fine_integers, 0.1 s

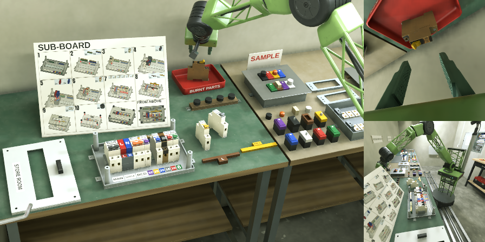R 1024 -337 126, 27 -49 -83, 88 47 0, 56. Base. Camera 176 1213 1165, 40 -68 -61, -84 -54 5
102420,-33709,12591,13361,22289,-4065,5594,0,0,0

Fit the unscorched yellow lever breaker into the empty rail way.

100974,-31710,16480,15026,21386,-4586,5594,6,1,-3
